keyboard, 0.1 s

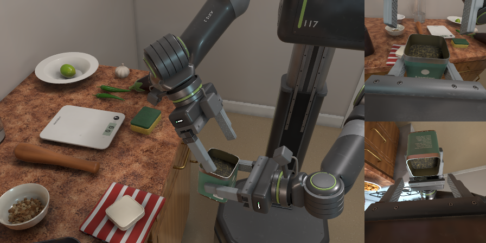R 79 471 497, 50 82 -27, 47 0 88, 92. L 81 546 496, -85 26 45, 47 0 88, 68. Camera 705, 1 63 78, 100 -1 0

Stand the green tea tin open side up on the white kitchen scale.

L> x12
